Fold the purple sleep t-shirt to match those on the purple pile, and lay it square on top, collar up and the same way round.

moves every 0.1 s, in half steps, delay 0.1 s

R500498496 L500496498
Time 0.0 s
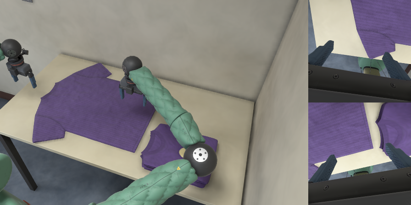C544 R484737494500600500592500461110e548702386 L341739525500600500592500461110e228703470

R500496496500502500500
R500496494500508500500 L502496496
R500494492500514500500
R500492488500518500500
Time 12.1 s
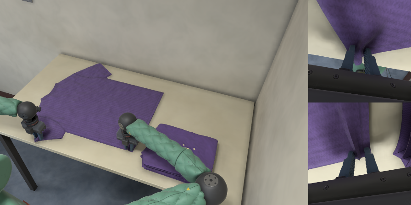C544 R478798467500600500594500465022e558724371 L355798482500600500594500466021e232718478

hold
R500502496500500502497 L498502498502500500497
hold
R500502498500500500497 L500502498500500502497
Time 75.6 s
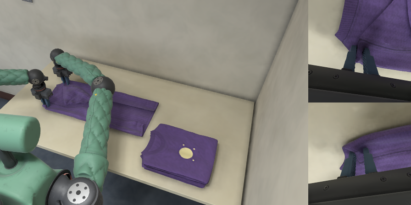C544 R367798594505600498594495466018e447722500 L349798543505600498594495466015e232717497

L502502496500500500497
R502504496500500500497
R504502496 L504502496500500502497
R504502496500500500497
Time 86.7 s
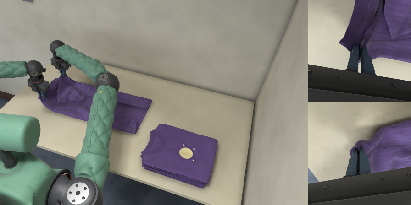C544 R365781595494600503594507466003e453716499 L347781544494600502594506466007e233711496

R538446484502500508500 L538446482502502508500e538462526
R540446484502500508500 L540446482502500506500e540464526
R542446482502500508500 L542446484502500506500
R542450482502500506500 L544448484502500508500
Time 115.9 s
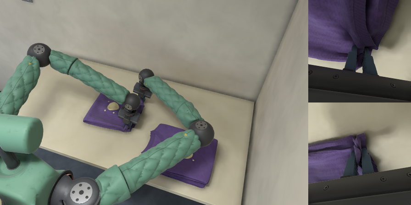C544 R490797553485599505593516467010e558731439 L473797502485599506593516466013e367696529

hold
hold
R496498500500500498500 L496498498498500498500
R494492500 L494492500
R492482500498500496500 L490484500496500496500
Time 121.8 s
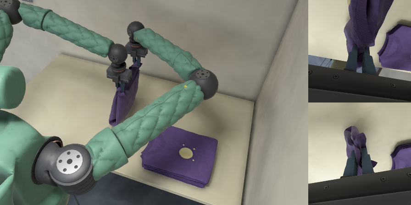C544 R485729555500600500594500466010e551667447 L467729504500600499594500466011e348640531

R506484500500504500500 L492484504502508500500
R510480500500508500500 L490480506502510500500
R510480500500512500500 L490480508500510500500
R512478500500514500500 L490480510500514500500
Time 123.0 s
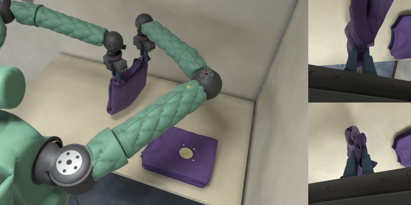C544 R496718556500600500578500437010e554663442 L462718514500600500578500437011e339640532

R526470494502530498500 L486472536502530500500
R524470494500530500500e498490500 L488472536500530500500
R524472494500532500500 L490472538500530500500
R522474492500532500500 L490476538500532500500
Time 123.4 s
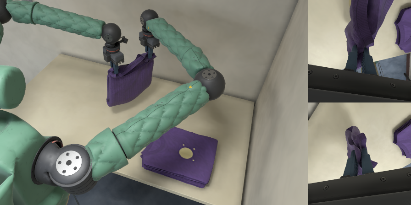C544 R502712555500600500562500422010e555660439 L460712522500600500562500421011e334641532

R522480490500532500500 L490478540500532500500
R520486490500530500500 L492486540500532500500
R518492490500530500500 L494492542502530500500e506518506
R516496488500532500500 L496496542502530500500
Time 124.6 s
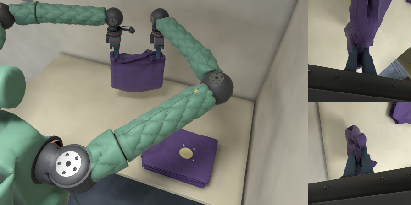C544 R514709549500600500499500400010e560657430 L460709549500600500499500400010e333649535

R502496488500530500500 L510496544502532500500
R500496488500532500500 L512496544502530500500
R498496488500530500500 L512496542500530500500
R498496488500530500500 L514498542500532500500
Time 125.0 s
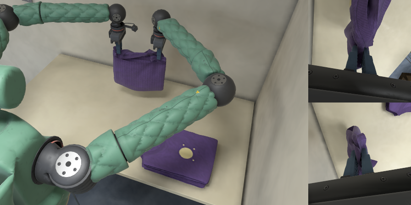C544 R515709546500600500476500403010e561657428 L463708559500600500476500403010e337652536

R496496488500530500500 L514496540500530500500e542522502
R496494488500532500500 L518496540502530498500e546516500
R494494490500532498500 L520496540502532498500
R492496490500530498500e492494512 L520496538502532500500
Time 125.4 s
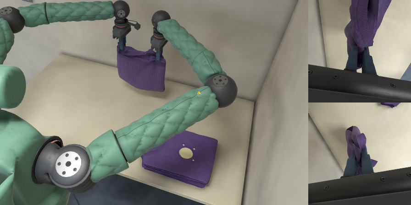C544 R515709544500600500455500411010e562656426 L467708568500600500455500411010e343654536

R490496492500530500500e492496514 L520496538500530500500
R488496492502532500500 L522496538500530500500
R488496494502530500500 L524496536502530500500
R488496494500530500500 L526496534502530500500
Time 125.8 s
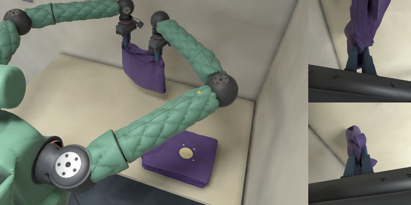C544 R513709543500600500436500423010e562654425 L472708577500600500436500423010e351657536

R486494494500530500500 L526496534500530500500
R484494496500530500500 L524498532500530500500
R484496498500526500500 L522496526502526498500e562514488
R484496498500524500500 L520494524502524498500
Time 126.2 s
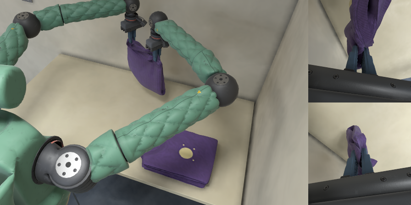C544 R511709542500600500421500438010e562654425 L478708584499600500421499439010e360660534

R486496498500522500500 L520494522502522500500
R488494500500520500500 L518498518500520500500
R488496500500518500500 L516498514500518500500
R488496500500516500500 L512496512502516500500
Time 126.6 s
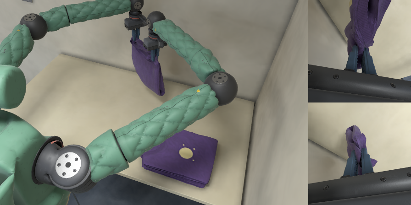C544 R509709542500600500412500452010e561653426 L483708589500600500412500452010e368660532

R490496500500512498500e488496520 L510496510502512500500
R492496500500510498500 L508494506502510498500
R492496500500508500500 L504494504500508498500
L500496502
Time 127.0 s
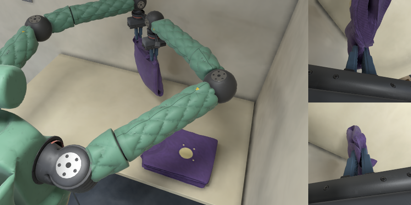C544 R507709543500600500408500460010e560651427 L486708592500600501408500461010e373661531

L500498500500502500500
hold
hold
hold
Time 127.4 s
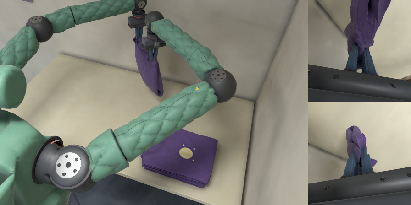C544 R507709543500600500408500462010e560651427 L487708593500600500407500463010e374661531

hold
L494494496
hold
hold
hold
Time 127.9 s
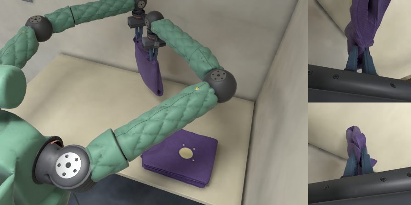C544 R507709543500600500408500462010e560651427 L487708592500600501407500463010e374661531

hold
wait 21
B500500499
B499501493
B498503482
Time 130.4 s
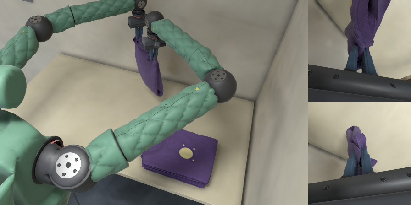C544 R507709543500600500407500462010e560651427 L487708592500600500407500463010e374661531

B496506471
B495508460
R496494496 B494510449
B493512438
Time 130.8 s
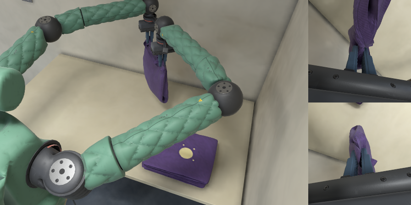C544 R521709529500600500404500471010e562651412 L505708580500600500404500472010e384661530

B492513432
B491514425
B490514423
B490515419
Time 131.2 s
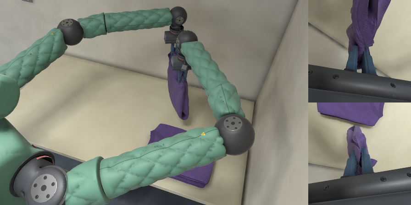C544 R544709496500600500400500491010e560651375 L539708549500600500400500492010e409661526

B491515421
B491515421
B491514426
B492513432
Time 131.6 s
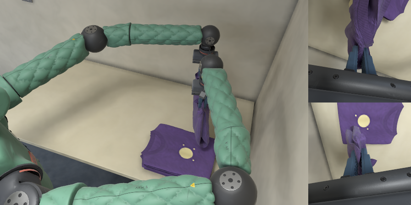C544 R561709454500600500401500515009e549651333 L569708507500600500401500515010e437661514

B493511441
B493510448
B495508460
B497505472
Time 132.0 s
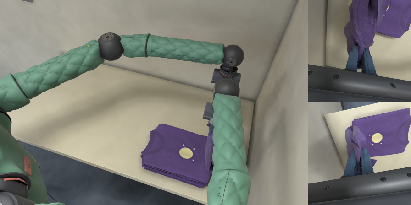C544 R568709422500600500405500531009e534651302 L584708473500600500405500531010e457661500

B498503483
hold
hold
hold
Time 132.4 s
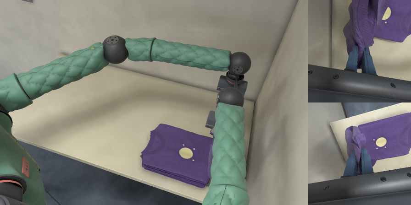C544 R568709414500600500406500535009e529651293 L587708464500600500406500535010e462661495

hold
hold
L494496500
hold
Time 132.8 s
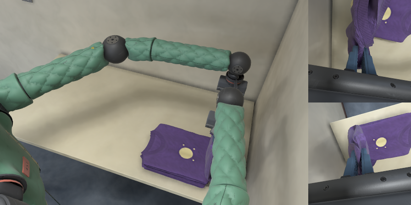C544 R568709414500600500406500535009e529651293 L587708464501600500406500535010e462661495

hold
hold
L496496500
hold
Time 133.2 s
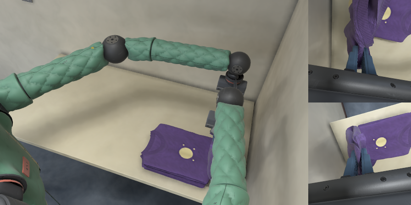C544 R568709414500600500406500535009e529651293 L587708464500600500406500535010e462661496

R496496500
hold
hold
hold
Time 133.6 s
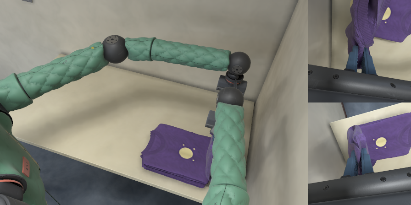C544 R568709414500600500406500535009e529651293 L587708464501600500406500535010e462661496

hold
hold
hold
hold
hold
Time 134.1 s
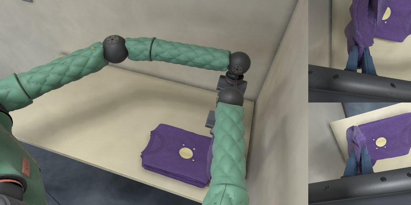C544 R568709414500600500406500535009e529651293 L587708464501600500406500535010e462661496

hold
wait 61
R496500504 L496498504
R496502506 L496502506
R496506508 L494506508
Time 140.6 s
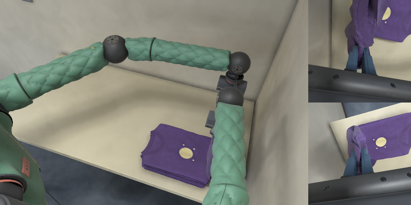C544 R568709414500600500406500535009e529651293 L587708464501600500406500535010e462661496

R498508510 L494508510500500500500
R496510510 L494510512
R494512510 L494512514
R494514512 L492514514
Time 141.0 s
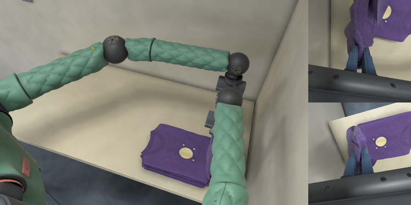C544 R568711416500600500406500535009e529652295 L587710466500600500406500535010e462663497

R492518512 L490516514500498500500
R490520512500498498500 L488520512
R486524510 L486524510
R484526506500500500500 L484526508
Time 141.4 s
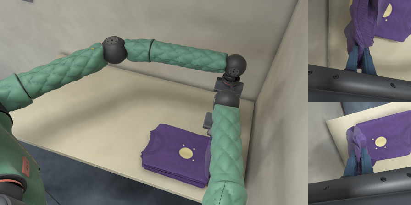C544 R567716418500600500406500534009e530654297 L585715469500600500406500534010e461665500

R482530506 L480528508e506524498
R480530506 L478530506
R476528508 L478530506
R476524508 L478528508
